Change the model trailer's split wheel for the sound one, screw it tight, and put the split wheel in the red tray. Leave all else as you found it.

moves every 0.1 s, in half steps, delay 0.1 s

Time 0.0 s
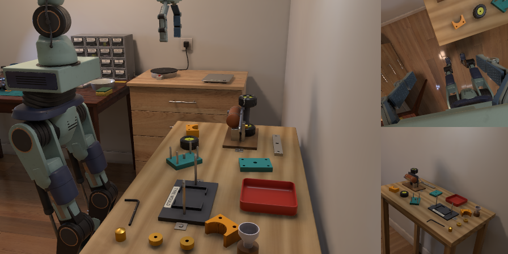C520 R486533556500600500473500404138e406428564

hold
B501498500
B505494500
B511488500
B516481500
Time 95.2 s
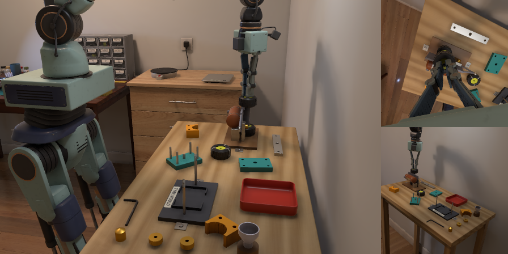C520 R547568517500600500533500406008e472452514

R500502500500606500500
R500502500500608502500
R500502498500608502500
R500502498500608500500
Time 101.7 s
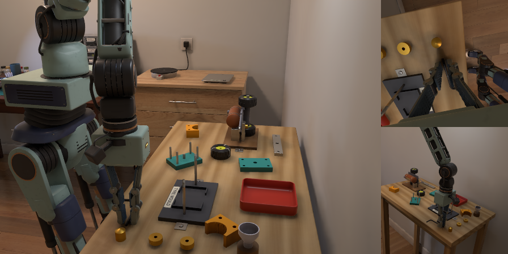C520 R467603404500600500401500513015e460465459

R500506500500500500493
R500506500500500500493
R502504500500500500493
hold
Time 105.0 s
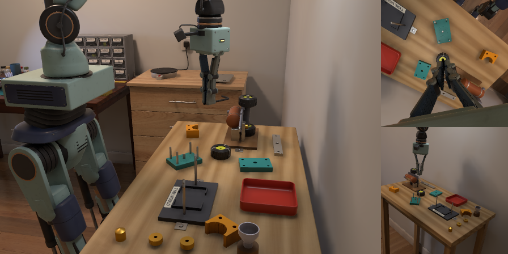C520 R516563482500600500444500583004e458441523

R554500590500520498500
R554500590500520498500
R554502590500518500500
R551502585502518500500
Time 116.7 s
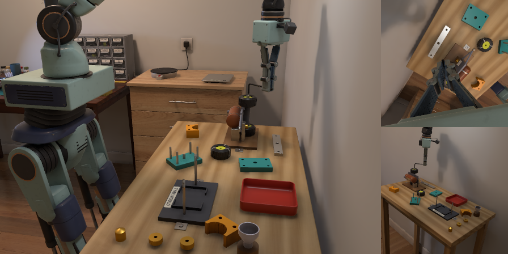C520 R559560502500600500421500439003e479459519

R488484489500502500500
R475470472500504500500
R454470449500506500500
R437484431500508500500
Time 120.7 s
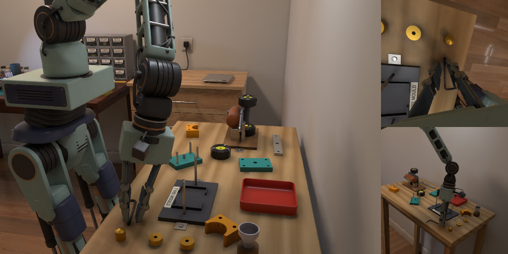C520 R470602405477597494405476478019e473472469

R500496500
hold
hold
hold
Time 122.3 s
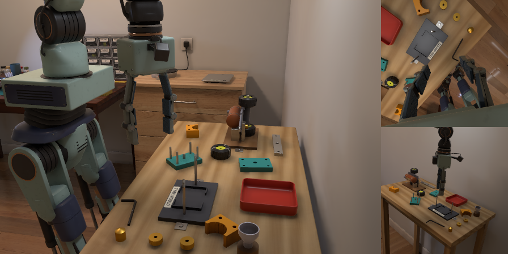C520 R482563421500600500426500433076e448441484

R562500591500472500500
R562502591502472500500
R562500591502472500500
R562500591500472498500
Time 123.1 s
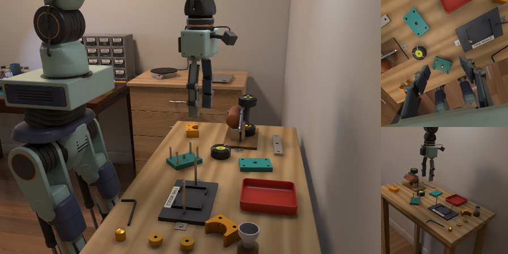C520 R509562461500600500462500408076e451438499

R552536579500466498500
R541560562502464498500
R525586536502466498500
R510596512500470498500
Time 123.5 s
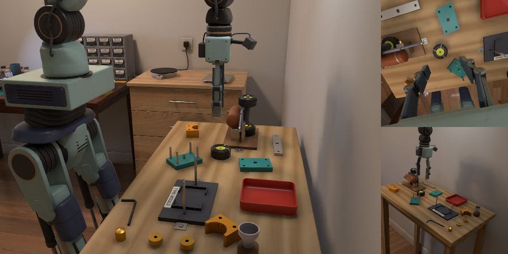C520 R521570479500600500487500401076e460443503

R500584502500478498500
R498564500500484498500
R500534498500492500500
R500510500500496500500
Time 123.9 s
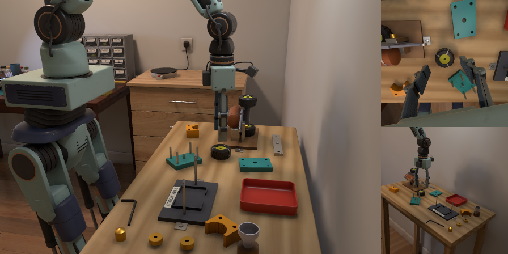C520 R522588480500600500505500400076e469451499

hold
hold
R500516498
R500530498
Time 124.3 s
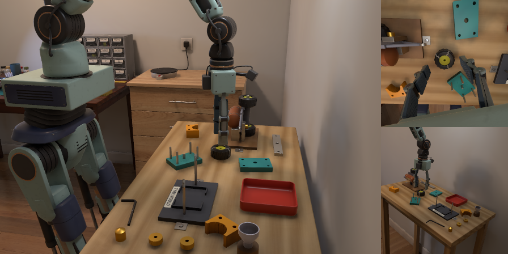C520 R522589480500600500507500400076e470451499

R502534500
R502530500
R500530500
R500526498
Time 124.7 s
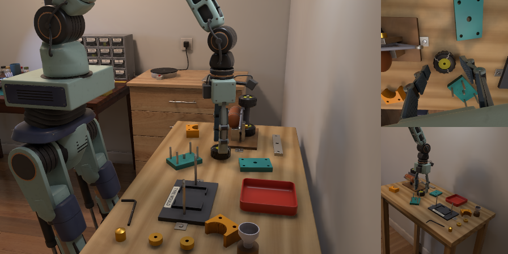C520 R522596480500600500507500400076e474455498

R500516500
hold
hold
R500500500500500500474
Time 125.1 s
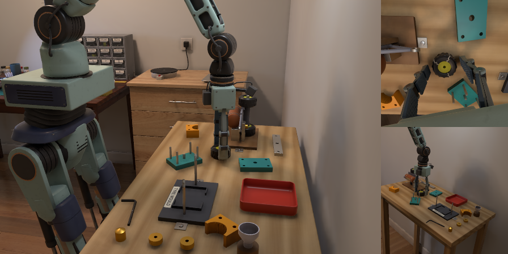C520 R522600480500600500507500400076e475458497

hold
hold
hold
hold
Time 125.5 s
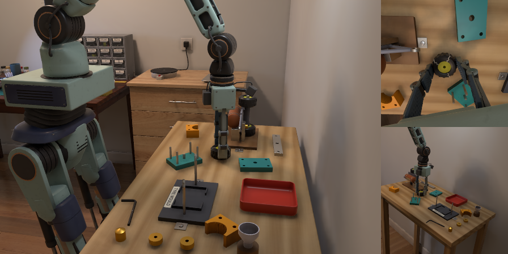C520 R522600480500600500507500400056e475458497

hold
R498496500500500500492
R498470500
R500442498
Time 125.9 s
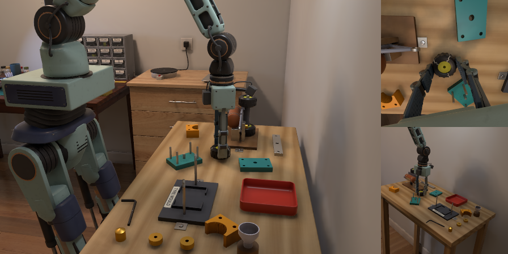C520 R522599480500600500507500400055e475457497

R503418495
R507414487
R521428462
R533450436
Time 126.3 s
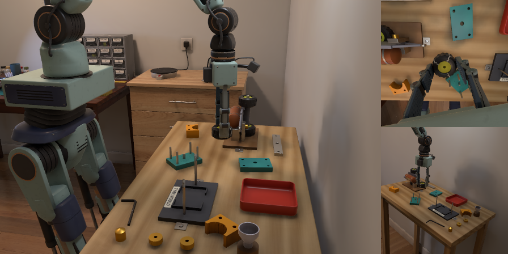C520 R523582478500600500507500400055e467449499

R543474415
R547492408
R547500406
R547500406
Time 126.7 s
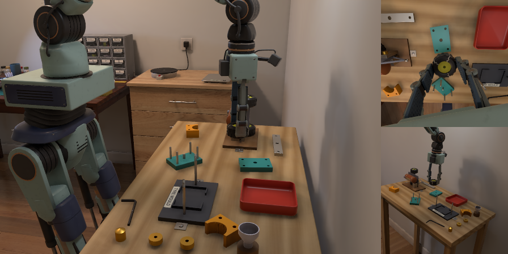C520 R533576459499600501507501400055e469453491

R548500404498498498500
R548502404
R547502406
R547500410
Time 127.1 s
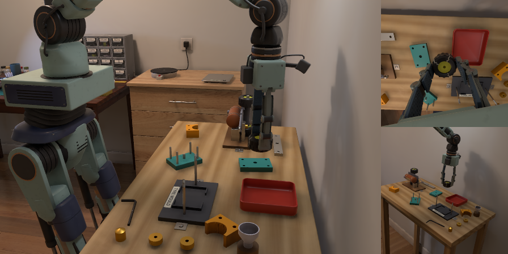C520 R543577438499600501508501400055e475465480

R539500425
R529500445
R516498473
R506498491
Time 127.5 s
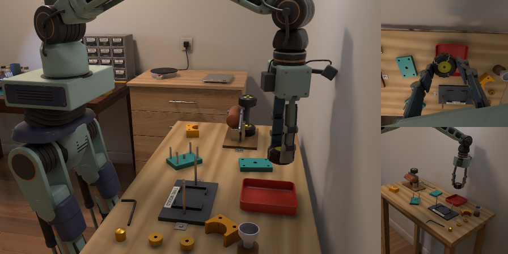C520 R550577424500600501508501400055e480481471

hold
hold
R485524495
R470548489
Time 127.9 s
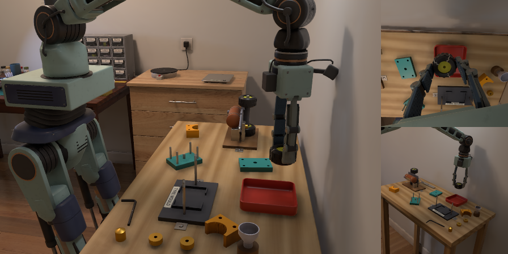C520 R550577423500600500508500400055e480482471

R468560487
R474562490
R485562495
R493558496
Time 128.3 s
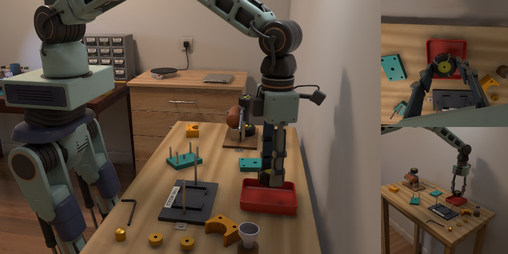C520 R544590421500600500508500400055e479483468

R498544500
R500528500
R500512500
hold
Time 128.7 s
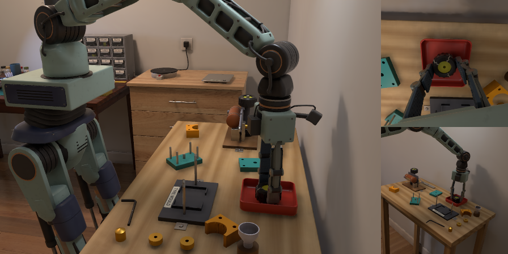C520 R543599421500600500508500400055e481488467

hold
R500502500500500500513
hold
hold
hold
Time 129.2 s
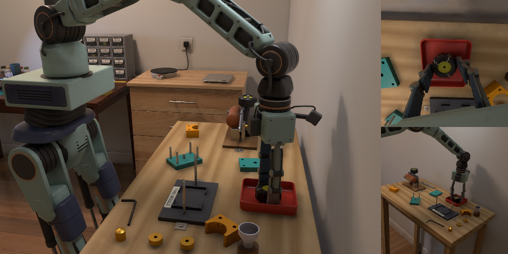C520 R543599421500600500508500400063e481488467

R500482500
R500456500
R498432502500500500521
R495420503e488452518
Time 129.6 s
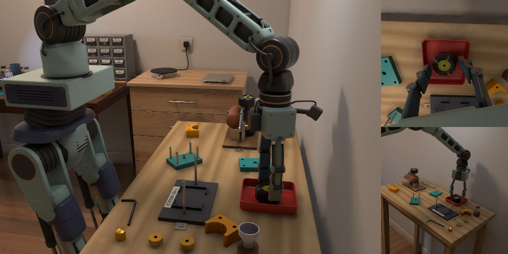C520 R543595421500600500508500400069e480485467

R479422512
R453436528
R439454534
R444468529
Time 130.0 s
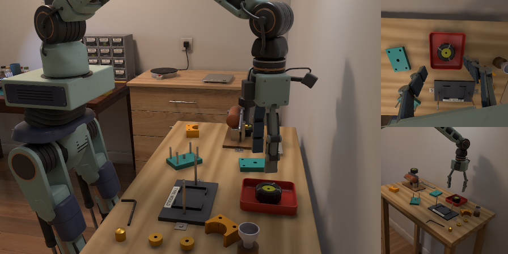C520 R538579424500600500508500400090e475471472

R465484519
R484496509
hold
hold
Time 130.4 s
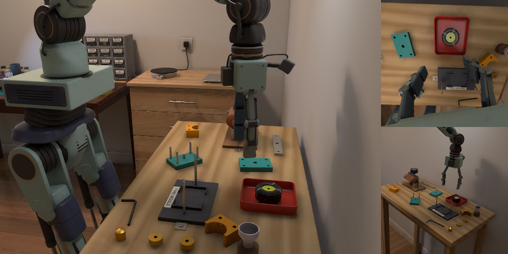C520 R530574428500600500508500400090e469461475

hold
hold
hold
hold
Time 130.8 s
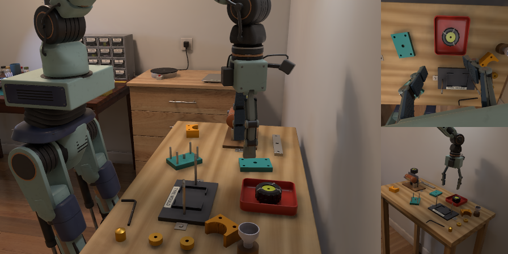C520 R530574428500600500508500400090e469461475

hold
hold
hold
hold
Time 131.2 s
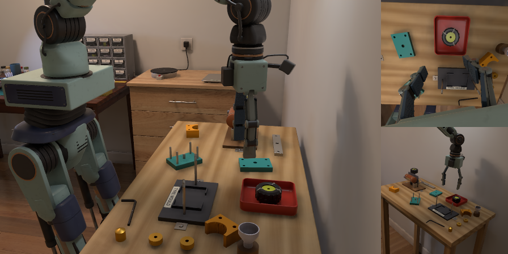C520 R530574428500600500508500400090e469461475

hold
hold
hold
hold
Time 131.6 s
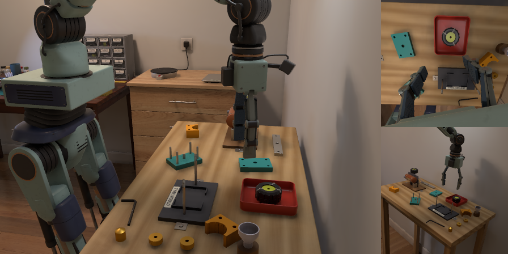C520 R530574428500600500508500400090e469461475

done
